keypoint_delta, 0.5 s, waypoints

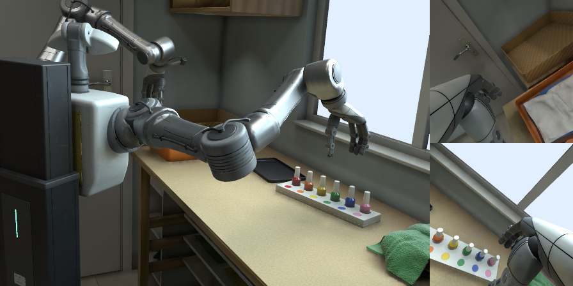R 365 315 1211, 0 100 0, 88 0 47, 73, tips 11 7 134, 25 96 136, 7 95 135, -12 96 132. L -210 309 1760, 5 99 -9, 46 -10 -88, 104, tips 9 10 133, 25 -112 135, 7 -113 135, -12 -113 132. Base. Camera 517, 1 25 97, 100 -5 0

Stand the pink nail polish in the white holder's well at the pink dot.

R462488499468500491528501510t497483499i500517499m499517500r500517500 L490490489500500499500501499t500500500i500501500m500500500r500500500 B500500500
